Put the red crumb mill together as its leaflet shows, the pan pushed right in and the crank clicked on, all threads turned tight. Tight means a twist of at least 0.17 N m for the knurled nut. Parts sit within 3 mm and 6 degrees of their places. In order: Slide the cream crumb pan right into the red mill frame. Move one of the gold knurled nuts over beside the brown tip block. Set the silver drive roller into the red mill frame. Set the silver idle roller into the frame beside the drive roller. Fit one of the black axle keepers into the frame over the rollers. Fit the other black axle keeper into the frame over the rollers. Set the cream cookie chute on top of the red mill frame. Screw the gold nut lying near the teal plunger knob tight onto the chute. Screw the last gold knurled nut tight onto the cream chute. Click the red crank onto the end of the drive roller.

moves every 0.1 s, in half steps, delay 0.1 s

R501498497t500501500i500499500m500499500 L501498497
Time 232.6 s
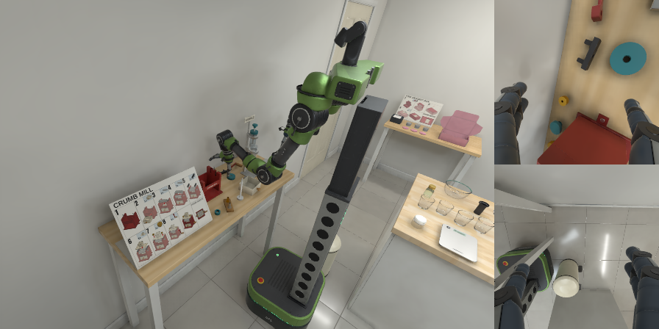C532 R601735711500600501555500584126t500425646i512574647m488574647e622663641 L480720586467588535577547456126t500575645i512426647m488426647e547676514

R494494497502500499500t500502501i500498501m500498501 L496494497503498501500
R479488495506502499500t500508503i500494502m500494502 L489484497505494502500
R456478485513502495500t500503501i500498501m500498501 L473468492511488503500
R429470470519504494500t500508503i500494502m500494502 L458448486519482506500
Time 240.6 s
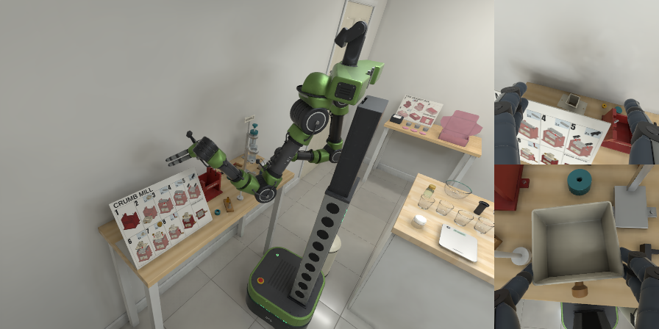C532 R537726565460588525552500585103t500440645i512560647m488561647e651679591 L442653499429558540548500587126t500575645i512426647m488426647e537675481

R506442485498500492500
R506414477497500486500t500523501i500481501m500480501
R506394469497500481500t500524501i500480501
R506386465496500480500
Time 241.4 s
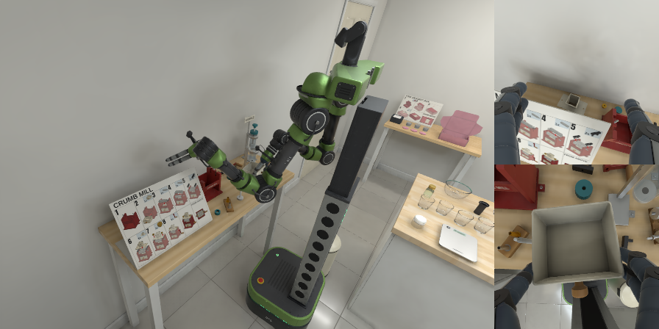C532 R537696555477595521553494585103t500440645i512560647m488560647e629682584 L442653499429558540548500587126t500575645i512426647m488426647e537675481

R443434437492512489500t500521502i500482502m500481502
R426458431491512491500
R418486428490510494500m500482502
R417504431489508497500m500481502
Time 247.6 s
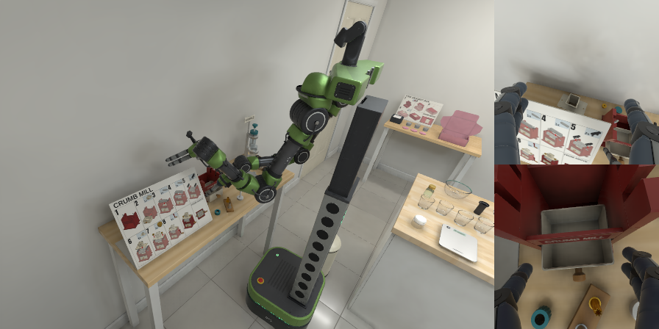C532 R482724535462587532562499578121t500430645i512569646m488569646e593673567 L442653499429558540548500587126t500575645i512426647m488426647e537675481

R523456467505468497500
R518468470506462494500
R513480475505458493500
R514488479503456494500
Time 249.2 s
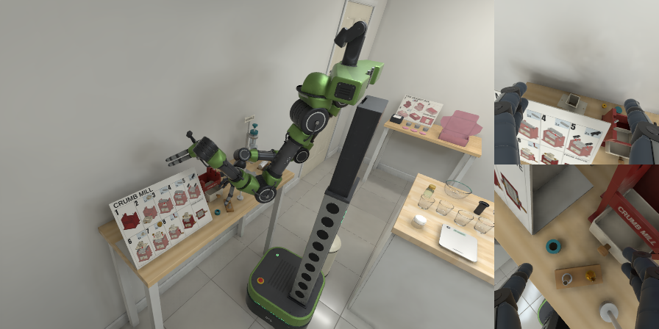C532 R493723521460591493474496596121t500430645i512569646m488569646e592673571 L442653499429558540548500587126t500575645i512426647m488426647e537675481

R524520485497466499500
R524522485497468499500
R524524485496468500500
R523526483496468500500
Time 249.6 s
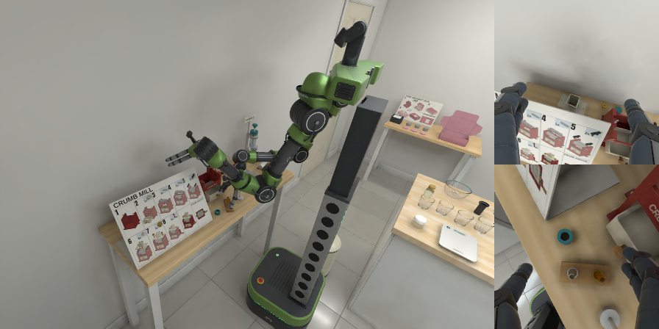C532 R497727518463591482452498588121t500430645i512569646m488569646e591673571 L442653499429558540548500587126t500575645i512426647m488426647e537675481

R519528485496468500500
R512526489496470502500
R496524502498478501500
R483520514498486501500
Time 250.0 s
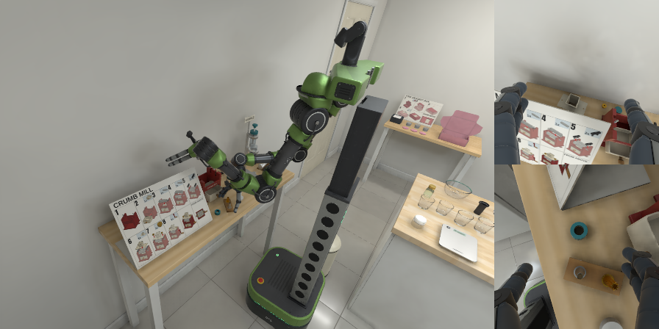C532 R499732516466591475439499579121t500430645i512569646m488569646e589672571 L442653499429558540548500587126t500575645i512426647m488426647e537675481

R474512523
R470504528
R470500528
R471498527
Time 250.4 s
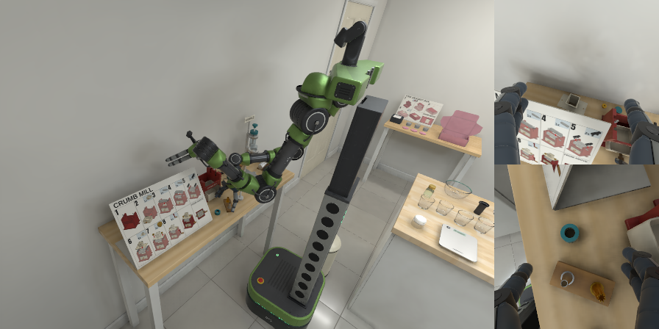C532 R494734519467590473435500576121t500430645i512569646m488569647e584669571 L442653499429558540548500587126t500575645i512426647m488426647e537675481

R475498525
R479496520
R485496515
R490498510
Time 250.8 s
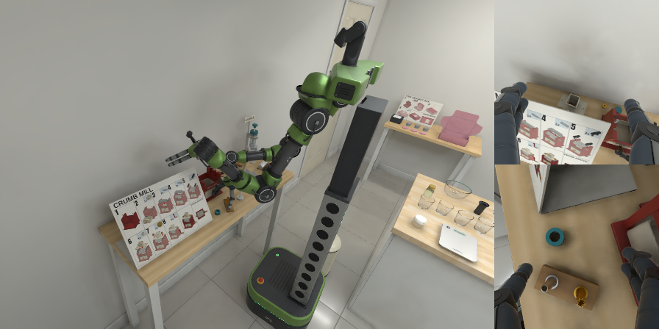C532 R489734524467591473435500576121t500430645i512569646m488569647e578666572 L442653499429558540548500587126t500575645i512426647m488426647e537675481

hold
hold
hold
R499498503m500503499
R498498505m500504499
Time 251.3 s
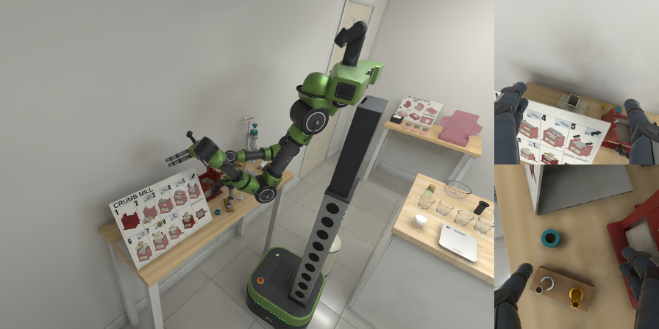C532 R488734524467591473435500576120t500430645i512569646m488566647e577666572 L442653499429558540548500587126t500575645i512426647m488426647e537675481

R498498505
Rm500506498
Rm500507498
Rm500508497
Rm500509497 L503498501
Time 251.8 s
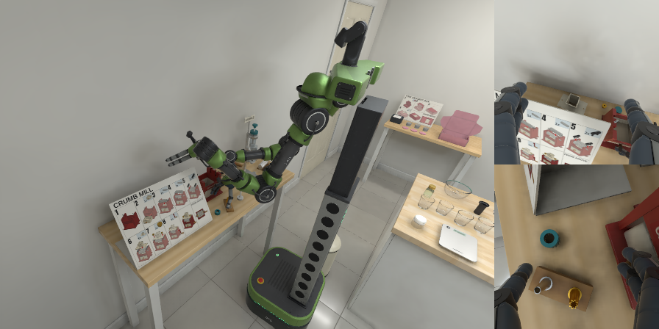C532 R488734525467591473435499576119t500430645i512569646m488564648e577666572 L442653499429558540548500587126t500575645i512426647m488426647e537675481

Rm500510497 L501498502499500503500t500496500i500504500m500504500
R505500497m500511497 L495504503497502506500t500488500i500512500m500512500
R511498494m500512496 L485512506494502510500t500488500i500512500m500512500
R520492487 L471522509487506518500t500489500i500511500m500511500
R531482481m500510497 L460528510479508525500t500489500i500511500m500511500
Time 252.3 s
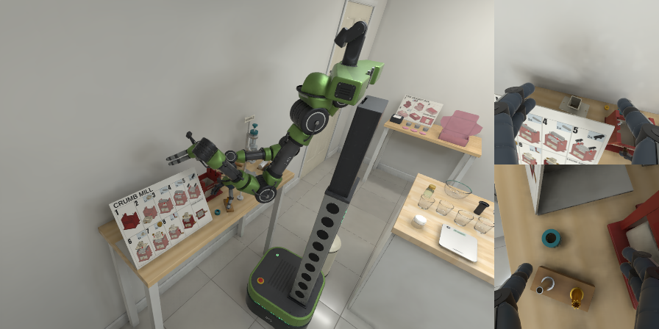C532 R488734524467591473435499576121t500430645i512569646m488569646e578666572 L440654500427556539549504587109t500564646i512438647m488438647e537675481

R541460487498502501500m500505498 L457530512475512529500t500489500i500511500m500511500
R546438505496504502500m500496501 L460528515471514531500t500489500i500511500m500511500
R545420533493508504500m500493502 L465524515471516531500t500489500i500511500m500511500
R541414562493514504500m500494502 L470520516470518532500t500489500i500511500m500511500
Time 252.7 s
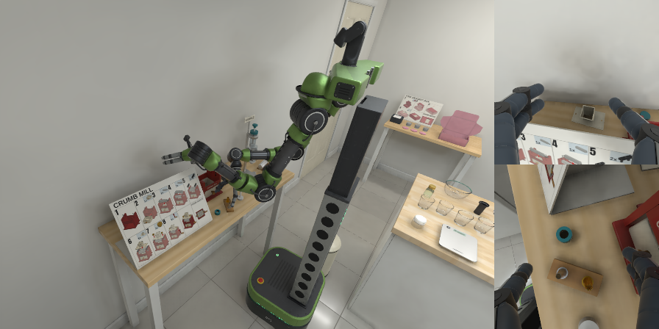C532 R495724524465590472437500578123t500430645i512569646m488572645e588672574 L430660502420546538554528580082t500550646i512451647m488451647e537676483

R536418583493518504500 L474516519469518531500t500489500i500511500m500511500
R531422595493520504500m500498501 L476512520471520530500t500489500i500512500m500512500
R530430602492522502500 L479508520470520528500t500489500i500512500m500512500
R529434605494526501500 L483508518470522528500t500488500i500512500m500512500
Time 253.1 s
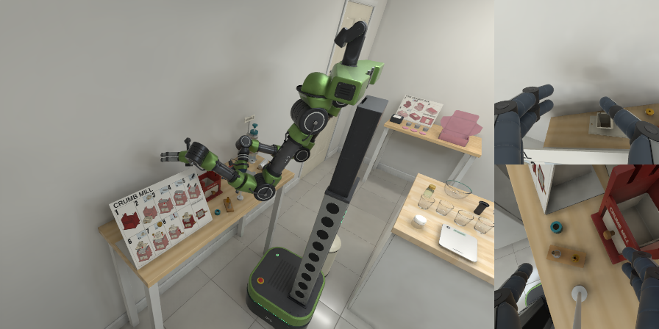C532 R501710539460587473447502585121t500430645i512569646m488569646e598677580 L425663505416538540555552566055t500537646i512465647m488465647e536675485

R529438607496528500500 L486506521470522528500t500488500i500512500m500512500
R529442609496530500500 L489504522470522525500t500490497i500507498m500507498
R528446610496530500500 L490502524470524525500t500497500i500503500m500503500
R527448613496532502500 L491502525470524525500t500492498i500506499m500506499
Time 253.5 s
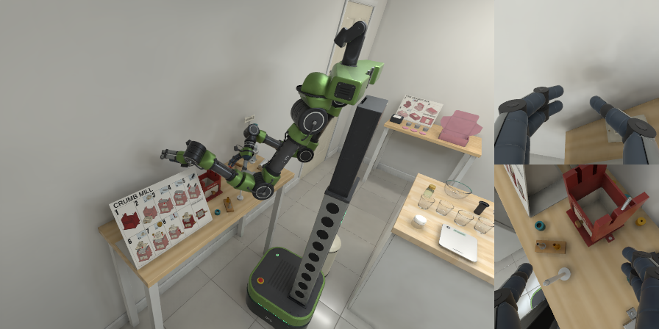C532 R505701556456587476460505592121t500430645i512569646m488569646e605679584 L423664509416532544553569549033t500525645i512475646m488475646e536675486

R523452615496534502500 L492500527470526525500t500483495i500513497m500513497
R523454615498536501500 L494500526469526523500t500497500i500503500m500503500
R523456615499538503500 L495500525469526523500t500505502i500498501m500498501
R523458615500538504500 L496500527471526522500
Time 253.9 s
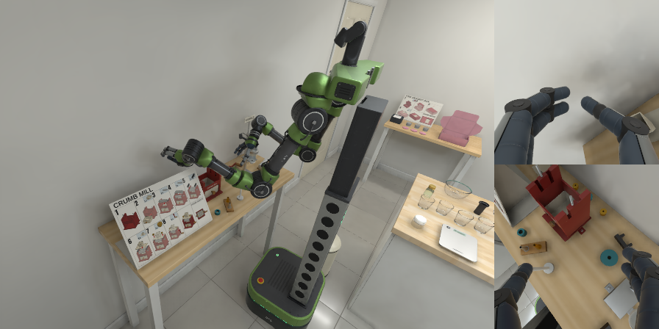C532 R509692576451586484480507598121t500430645i512569646m488569647e611680587 L421664514420528552547584527017t500516643i512482645m488482645e534674487

R523460615501538506500 L498500526471528522500i500496501m500496501
R524460616504538507500 L499500528471528522500
R531462615505538509500 L500500530471528522500
R534464613507538510500 L502502529470528521500
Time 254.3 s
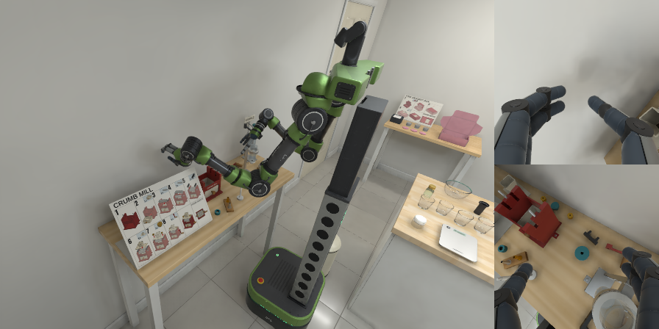C532 R514685599445584499506505600121t500430645i512569646m488569647e616681590 L420665519426527562536593502030t500524646i512477647m488477647e532673488

R544466610508538511500 L502502529470530521500
R551466607508536511500 L502502529472530520500
R562474598510536510500 L501504527472530520500
R568480584510534510500 L503506526471530518500
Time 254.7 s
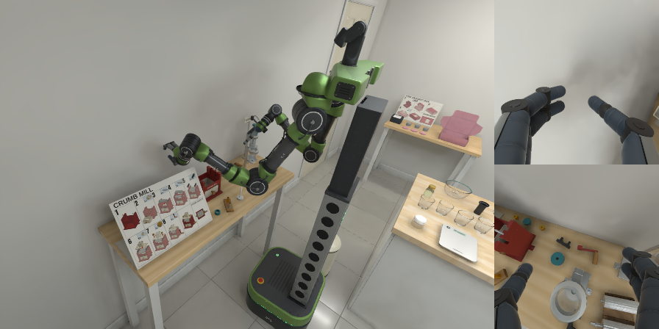C532 R522679618441579515527502596121t500430645i512569646m488569647e622682589 L420666524435530570522595480031t500524646i512477647m488477647e529672490

R562490560507526510500 L504508528471530518500
R548496538506518506500 L504508528471530518500
R528498519504510503500 L504510528471532518500
L501514527471532518500
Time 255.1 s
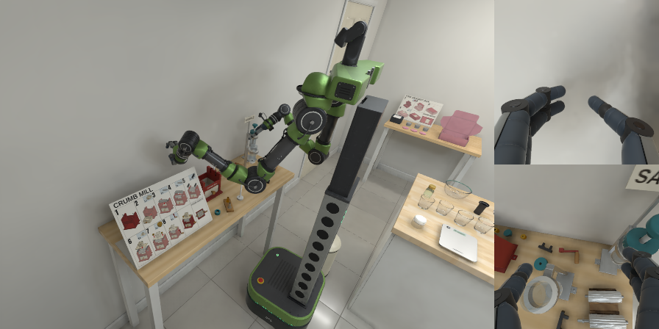C532 R531678627441576525539500592121t500430645i512569646m488569647e629682585 L421667529445536575505592460031t500524646i512477647m488477647e527671492

R504500503500502500500 L501516527470532516500
L503518526470530516500
L503518526470532516500
L504522525469532514500
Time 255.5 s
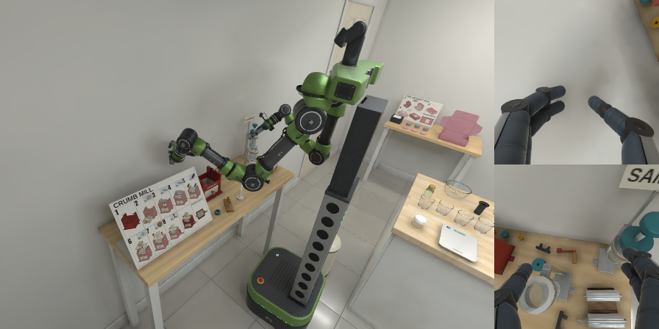C532 R531678627441576526540500592121t500430645i512569646m488569647e629682585 L421671534454543578489584447031t500524646i512477647m488477647e525670494

L504526525470532512500
L502528524470532512500
L502530524470532512500
L502532524470532512500
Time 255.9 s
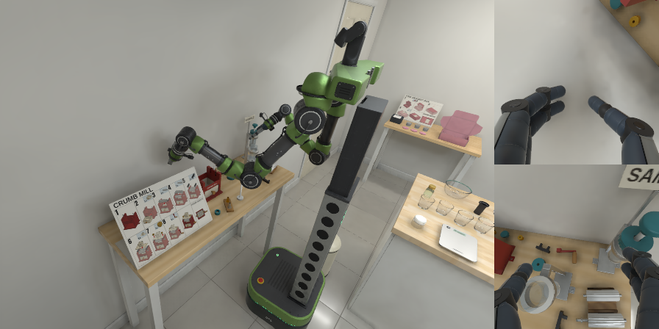C532 R531678627441576526540500592121t500430645i512569646m488569647e629682585 L421676538466554577471572437031t500524646i512477647m488477647e523669496

L503536523470532512500
L503540523469534510500
L502542521469534510500
L502544521468534508500
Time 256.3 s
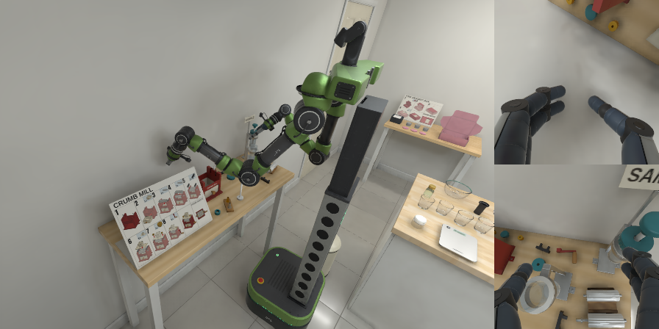C532 R531678627441576526540500592121t500430645i512569646m488569647e629682585 L421683542478566571453557432031t500524646i512477647m488477647e522668499

L502548521470532507500
L505550522469532505500
L505554522469534505500
L506554519469534505500
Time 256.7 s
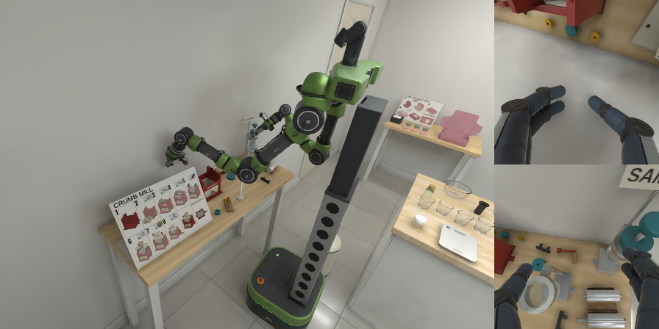C532 R531678627441576526540500592121t500430645i512569646m488569647e629682585 L422692546488578561437542434031t500524646i512477647m488477647e520666503

L508558519469534505500
L510562518470534503500
L510566519470534503500
L512568518470534503500
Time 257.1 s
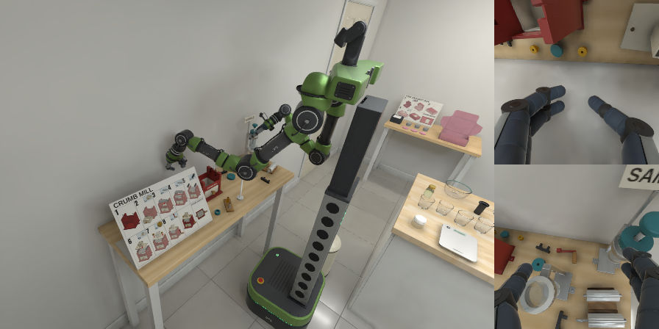C532 R531678627441576526540500592121t500430645i512569646m488569647e629682585 L423705549499589545421527444031t500524646i512477647m488477647e519665507

L516570516469534501500
L518574516469534501500
L520578516470532500500
L522580515473530501500
